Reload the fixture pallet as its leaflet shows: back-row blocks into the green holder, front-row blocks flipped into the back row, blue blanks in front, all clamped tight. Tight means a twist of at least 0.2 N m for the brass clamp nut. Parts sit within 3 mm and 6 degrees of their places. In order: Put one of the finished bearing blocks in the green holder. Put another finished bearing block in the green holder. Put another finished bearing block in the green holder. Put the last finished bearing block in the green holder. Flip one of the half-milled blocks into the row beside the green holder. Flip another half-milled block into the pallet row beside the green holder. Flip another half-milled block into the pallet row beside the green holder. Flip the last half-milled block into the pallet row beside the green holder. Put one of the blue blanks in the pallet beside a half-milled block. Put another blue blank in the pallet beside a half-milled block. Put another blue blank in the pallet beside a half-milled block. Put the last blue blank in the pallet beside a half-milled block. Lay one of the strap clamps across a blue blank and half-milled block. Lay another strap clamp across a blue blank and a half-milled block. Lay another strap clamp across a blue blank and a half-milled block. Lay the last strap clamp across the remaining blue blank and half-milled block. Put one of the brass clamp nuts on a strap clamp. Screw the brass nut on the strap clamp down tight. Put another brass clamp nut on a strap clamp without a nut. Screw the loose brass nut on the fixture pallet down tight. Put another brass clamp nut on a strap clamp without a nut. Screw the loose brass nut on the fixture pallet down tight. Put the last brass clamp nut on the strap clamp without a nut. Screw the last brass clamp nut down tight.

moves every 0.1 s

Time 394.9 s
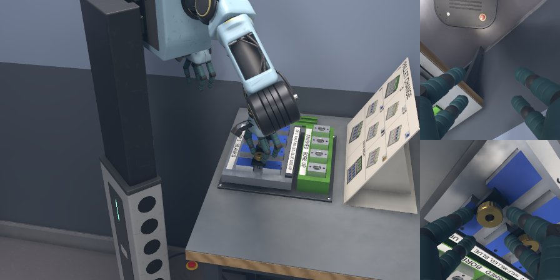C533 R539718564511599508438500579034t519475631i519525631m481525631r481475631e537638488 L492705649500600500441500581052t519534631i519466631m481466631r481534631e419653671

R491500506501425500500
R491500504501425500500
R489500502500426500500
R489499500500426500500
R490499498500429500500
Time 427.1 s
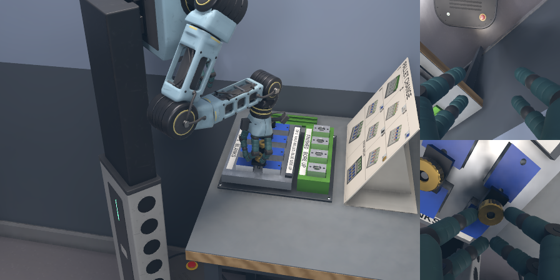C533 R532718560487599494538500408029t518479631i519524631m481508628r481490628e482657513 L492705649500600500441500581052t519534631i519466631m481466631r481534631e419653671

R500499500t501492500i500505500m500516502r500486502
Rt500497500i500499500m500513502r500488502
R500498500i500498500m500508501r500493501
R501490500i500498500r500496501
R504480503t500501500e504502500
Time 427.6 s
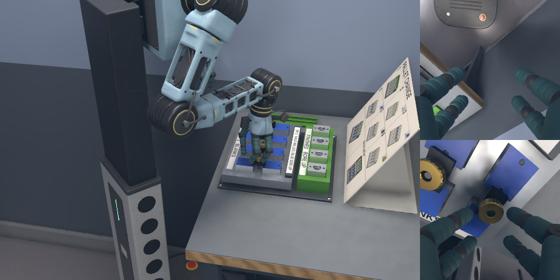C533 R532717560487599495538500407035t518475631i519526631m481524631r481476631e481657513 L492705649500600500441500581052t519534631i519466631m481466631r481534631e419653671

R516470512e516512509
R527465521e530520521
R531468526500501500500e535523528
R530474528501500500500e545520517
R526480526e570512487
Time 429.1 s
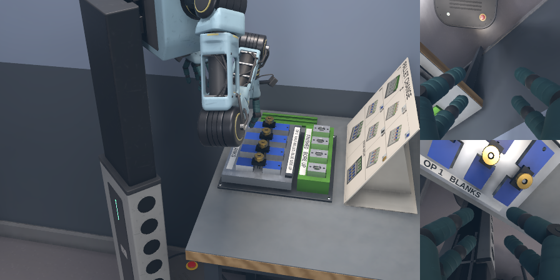C533 R524696573488599495537500407034t518475631i519525631m481524631r481476631e510660504 L492705649500600500441500581052t519534631i519466631m481466631r481534631e419653671

hold
hold
R498500499
hold
hold
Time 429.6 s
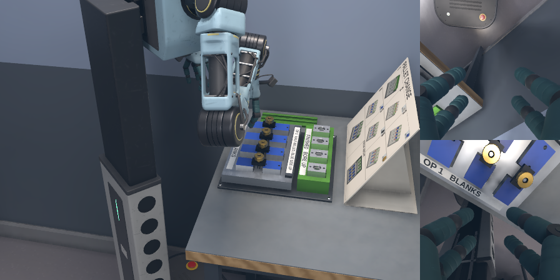C533 R524696572487599495537500407034t518475631i519525631m481524631r481476631e510659504 L492705649500600500441500581052t519534631i519466631m481466631r481534631e419653671

hold
hold
hold
hold
hold
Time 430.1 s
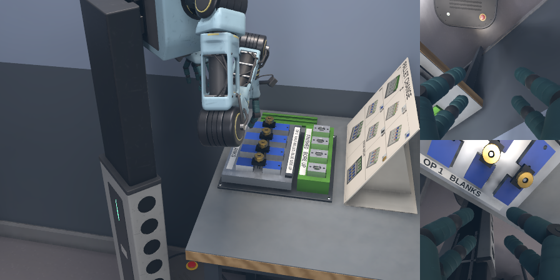C533 R524696572487599495537500407034t518475631i519525631m481524631r481476631e510659504 L492705650500600500441500581052t519534631i519466631m481466631r481534631e419653671

hold
hold
hold
hold
hold
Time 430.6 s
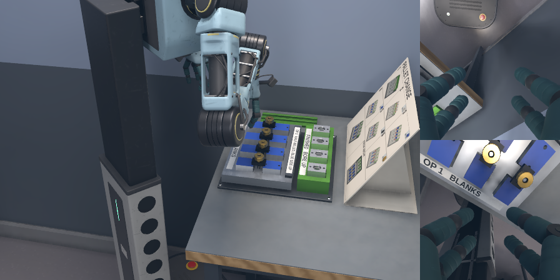C533 R524696572487599495537500407034t518475631i519525631m481524631r481476631e510659504 L492705650500600500441500581052t519534631i519466631m481466631r481534631e419653671

done
